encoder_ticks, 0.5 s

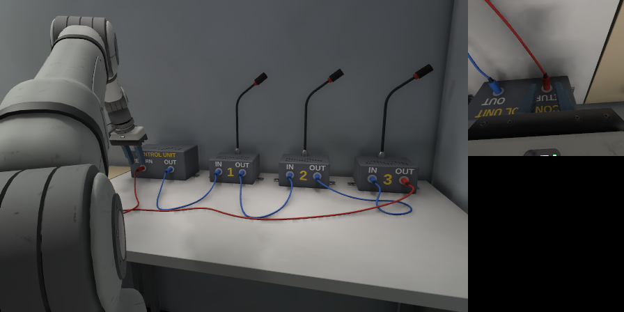R joints -19 56 54 -14 54 40, 809 216 74, 33 -9 -94, 24 97 -1, 32. Torso joints 393. Camera -120 -154 288, 98 4 -22, 3 -100 -3
1828,2687,2659,1888,2662,2502,32,393

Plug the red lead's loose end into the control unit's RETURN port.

1778,2503,2867,1869,2652,2564,32,393
